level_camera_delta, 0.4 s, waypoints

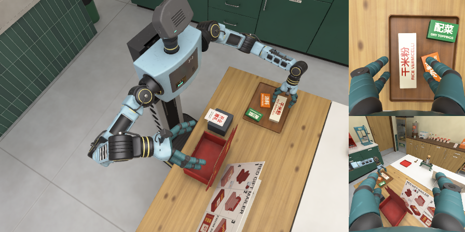R -15 683 275, 91 38 16, 19 -2 -98, 112, tips 19 -66 131, 19 66 131, -19 66 131, -19 -66 131. L 489 1215 733, -15 95 -27, -87 0 49, 74, tips 19 46 131, 19 -45 131, -19 -45 131, -19 45 131. Base. Camera 2088, -10 87 48, 99 11 0

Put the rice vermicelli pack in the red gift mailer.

R500500500500500500500 L493566493500497499497t500499500i500501500m500501500r500499500 B500500500
